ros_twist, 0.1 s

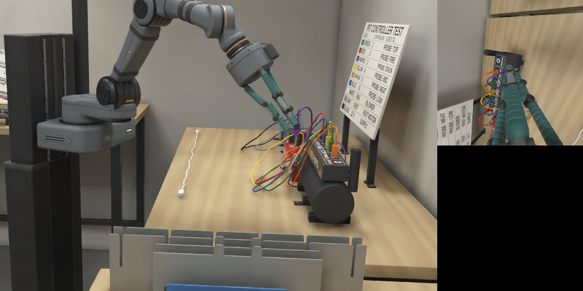R 763 -200 1102, 65 -3 -76, -29 -93 -21, 16. Base. Camera 1033 -1457 1347, -33 92 -23, 94 34 3

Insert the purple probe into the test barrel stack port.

twist: {linear: {x: 0.215, y: 0.065, z: 0.045}, angular: {x: 0.12, y: -0.05, z: -0.11}}
gripper: {position: 0.000}
cmd_vel: {linear: {x: 0.000, y: 0.000}, angular: {z: 0.00}}
